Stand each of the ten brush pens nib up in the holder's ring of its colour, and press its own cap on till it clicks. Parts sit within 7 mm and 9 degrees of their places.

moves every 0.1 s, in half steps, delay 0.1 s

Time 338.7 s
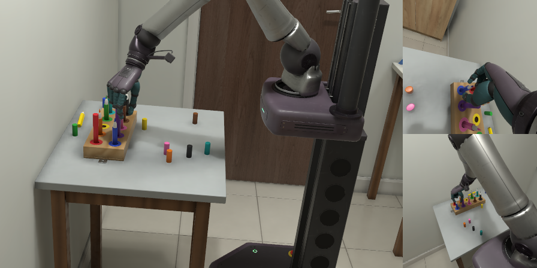C527 R465669610500600499448499414016t515525625i515568626m506544574r490540566l479539560e527553606

R647580532504500497500
R626578527
R594572520
R561556513
R531538507
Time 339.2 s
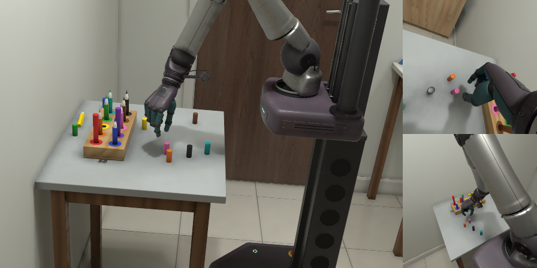C527 R487683615501600501448501415015t515525625i515568626m506544574r490540566l479539560e526554609

R515520504
hold
hold
hold
hold
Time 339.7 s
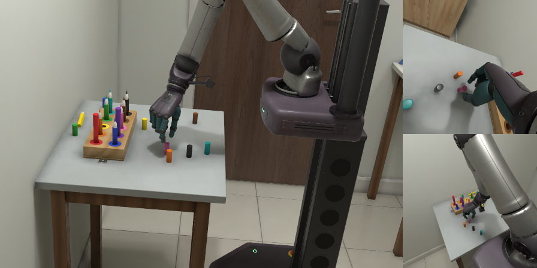C527 R490687616501600501448501414015t515525625i515568626m506544574r490540566l479539560e523556610

hold
hold
hold
hold
R500514500498500502500
R500528498t500506500i500494500
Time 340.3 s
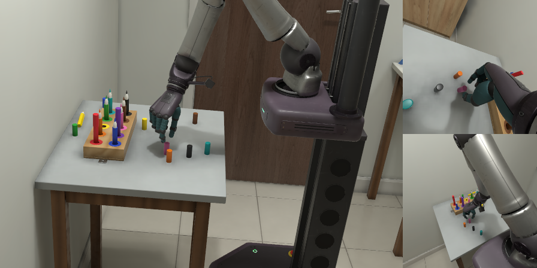C527 R490687616501600501448501414015t515525625i515568626m506544574r490540566l479539560e523556610

R502538498
R502536500t500506500i500494500
R502524502t500505500i500493500
R502512502t500505500i500494500
Rt500503500
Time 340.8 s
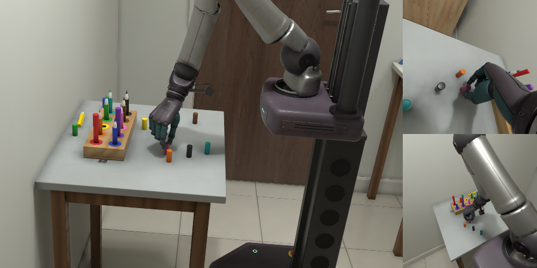C527 R489693615500600500448500414005t515532625i515561626m506544574r490540566l479539560e518561611

Rt501505498i501495498
Rt501509496i502491496m500500497r500500497l500500497
Rt501510497l501500497
R502494502t501511497i501490497
R500484502m501500497r500500497l501501498
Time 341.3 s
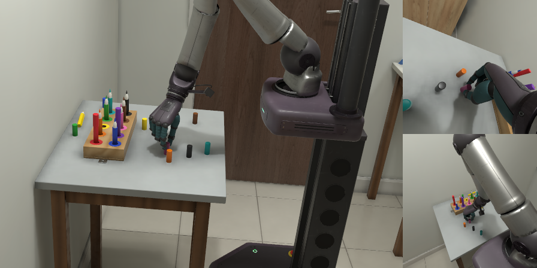C527 R489694615500600500448500414004t515533624i516559625m506544572r490540563l479539557e518561611

R493462505m501500497l500500498
R479438511
R455416525t501510498m500500497r500500497l500500498
R429400539
R407392551e529472506
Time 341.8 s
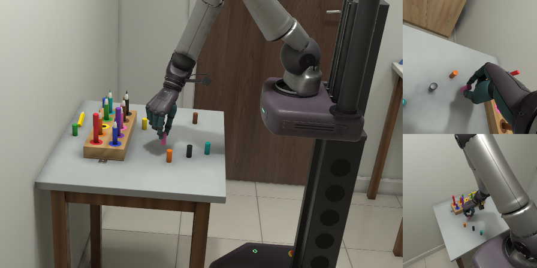C527 R483682618500600500448500414004t515533625i516560626m507544567r491540559l479540554e525554611

R392390559t501510497m500500497r499501498l500501498e515486506
R384394563500500500500
R385402565
R394426559m500501498r500501499l500501499
R409450553
